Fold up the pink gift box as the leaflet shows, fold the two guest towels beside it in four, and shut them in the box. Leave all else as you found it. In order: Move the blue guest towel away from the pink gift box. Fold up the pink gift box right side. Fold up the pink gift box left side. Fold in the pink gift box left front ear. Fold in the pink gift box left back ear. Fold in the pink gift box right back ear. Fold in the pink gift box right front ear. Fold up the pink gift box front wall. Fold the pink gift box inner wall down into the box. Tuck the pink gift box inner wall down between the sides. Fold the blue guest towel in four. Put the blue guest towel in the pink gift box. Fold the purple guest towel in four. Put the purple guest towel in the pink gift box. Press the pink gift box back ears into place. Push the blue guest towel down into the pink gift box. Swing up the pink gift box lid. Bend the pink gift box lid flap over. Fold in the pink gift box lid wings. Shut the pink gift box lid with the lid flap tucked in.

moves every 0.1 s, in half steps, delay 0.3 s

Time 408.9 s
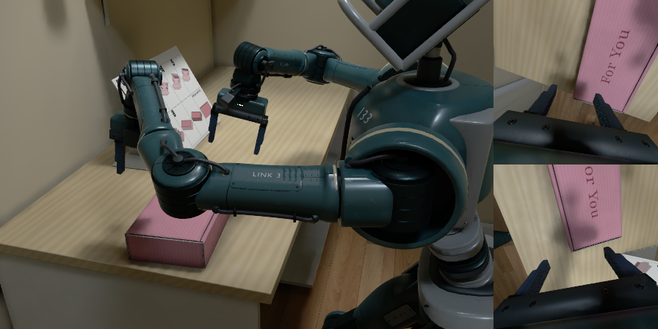C526 R491618530480598505404480518102e549585581 L441615480484599504596517478074e474585411

R529478595501496498500 L528480400501506498500e517484398
R528480594502496497504 L525484401499506497515e523494404
R528482596 L525482401498506499500
R528480596501498498500 L525482408
R529480595501496498500 L517488440
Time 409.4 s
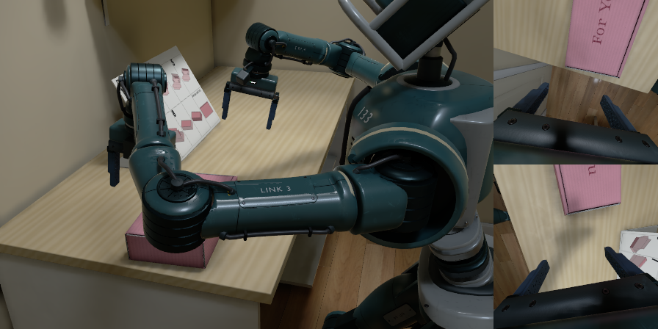C526 R499613555482598505403482515109e569584589 L448611455485599505595516474107e478580384

R526480588
R516490559503498499500
R507496523
L498500499500502500500
hold
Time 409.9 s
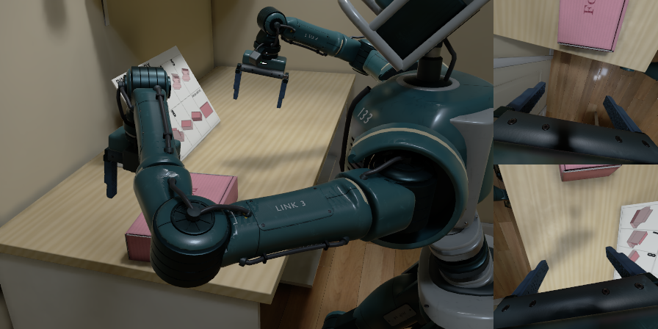C526 R506608577483598505402483512109e581583591 L451608442485599504595516472110e482580372

L500500500
hold
hold
hold
hold
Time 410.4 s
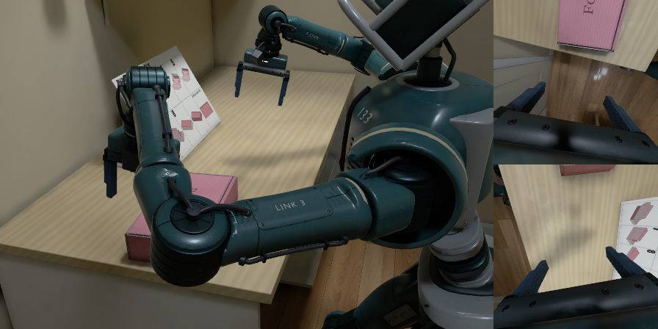C526 R506608577483598506402483512109e581583591 L451608442485599505594516471110e482580372

hold
hold
hold
hold
hold
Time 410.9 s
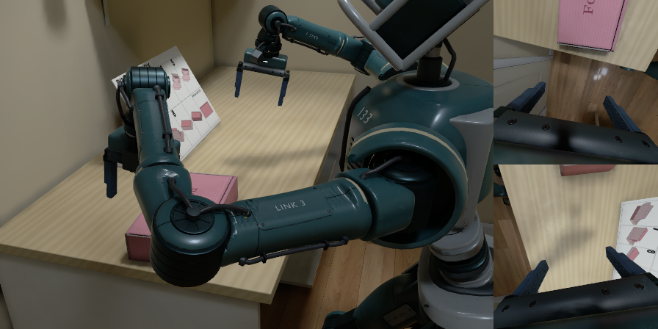C526 R506608577483598506402483512109e581583591 L451608442485599505594516471110e482580372

hold
hold
hold
hold
hold
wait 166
done
